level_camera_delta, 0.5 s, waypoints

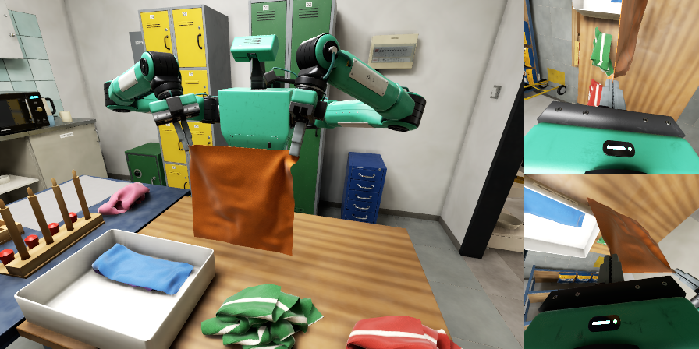R -187 168 607, 33 88 -34, 90 -18 41, 2. L 73 159 532, -22 94 -26, 27 32 91, 2. Base. Camera 516, 0 38 93, 100 0 0

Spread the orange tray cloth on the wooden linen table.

R501510500499500500503 L499510500500500500499 B500500500
